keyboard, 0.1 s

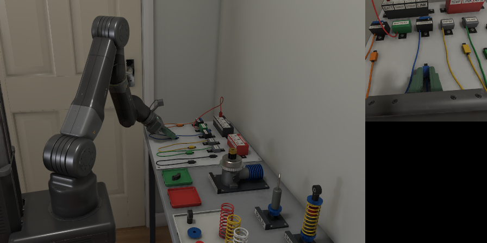R -28 659 1415, 75 65 16, 22 -1 -98, 13. Base. Camera 1503, 1 39 92, 100 -2 0

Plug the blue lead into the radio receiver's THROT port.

> d1 r8 w1 x13
